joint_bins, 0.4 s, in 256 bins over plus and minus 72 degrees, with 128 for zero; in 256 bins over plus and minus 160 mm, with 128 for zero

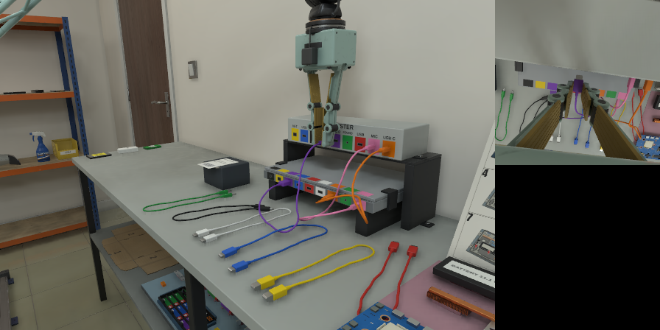R joints 22 45 68 0 68 -22, 903 -353 197, -1 0 -100, 0 -100 0, 19. Torso joints 22. Camera 268 -917 343, 56 79 -25, 81 -59 -4

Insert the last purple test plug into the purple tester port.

128 129 126 128 129 128 0 128
